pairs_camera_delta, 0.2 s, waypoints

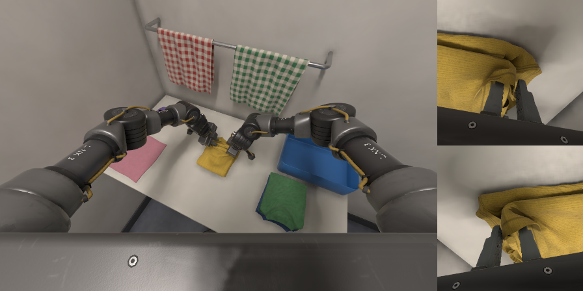R 70 16 847, -13 20 97, -51 83 -24, 24. L -17 -19 872, 38 39 84, 36 -90 26, 18. Base. Head 0 56. Camera 759, 0 -56 -83

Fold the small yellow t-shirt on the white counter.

R: position x=-1 y=+1 z=+0 rotation rx=+0.1 ry=+0.1 rz=-0.1 grip=+14 | L: position x=+0 y=+2 z=-1 rotation rx=+0.1 ry=+0.0 rz=-0.1 grip=+19 | base forward=+0 left=+0 turn_left=+0.0
